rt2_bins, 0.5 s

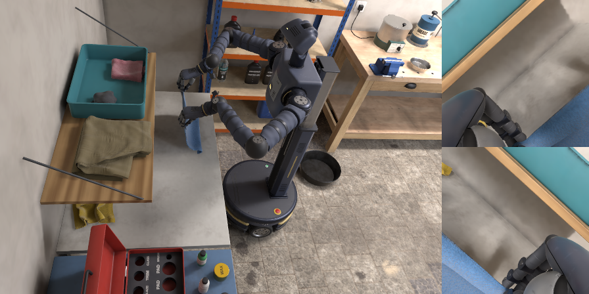R 575 -118 1003, 26 5 -96, 95 18 26, 0, tips 15 38 126, 22 53 127, 3 53 127, -13 47 122, -28 49 109. L 572 137 1001, 25 -4 -97, -95 15 -26, 0, tips 13 -37 124, 19 -53 126, 4 -52 125, -13 -47 122, -28 -49 109. Base. Camera 673 1385 2204, -16 -66 -73, -99 9 13

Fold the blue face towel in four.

0 155 128 105 128 128 128 254 128 128 128 128 128 128 128 128 128 128 128 128 128 128 128 154 128 105 128 128 128 255 128 128 128 128 128 128 128 128 128 128 128 128 128 128 128 128 128 128
